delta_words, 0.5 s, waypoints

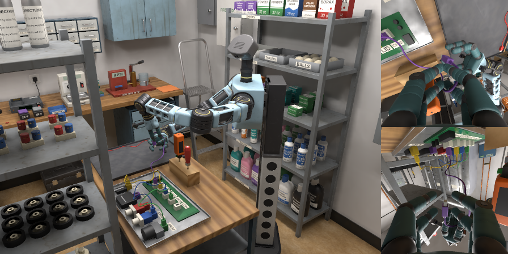R -197 739 1436, -16 -9 -98, 97 -18 -14, 26, tips 18 -22 131, 19 21 131, -19 21 131, -19 -21 131. L -186 672 1407, 19 94 29, -25 -24 94, 0, tips 19 3 132, 19 -7 133, -19 -6 132, -19 5 132. Base. Camera 884, -1 40 91, 100 2 0

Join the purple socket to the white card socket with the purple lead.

R left 3 up 2 near 17 tipnear 1 open 1t500500500i500501500m500501500r500499500 L right 0t500486493i500523488m500518491r500482491 B500500500
